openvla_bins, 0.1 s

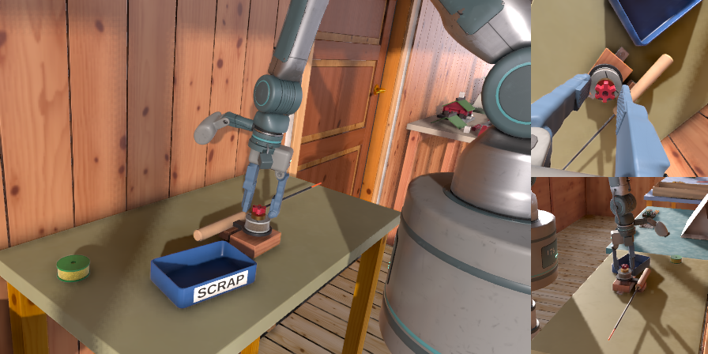R -34 62 964, -24 91 34, -94 -30 14, 45. Camera 466, 11 -94 -32

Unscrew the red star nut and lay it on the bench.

129 128 130 126 149 135 127
